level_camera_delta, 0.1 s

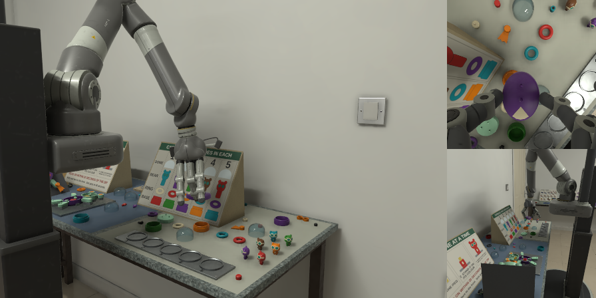R -79 302 1112, 17 98 -2, -10 0 -99, 54, tips 0 -40 176, 30 111 167, 0 37 178, -30 111 167. Base. Camera 441, 0 15 99, 100 -1 0

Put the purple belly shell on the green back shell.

R481500532500472500485t500503500i500500500m500495499r500500500 B500500500
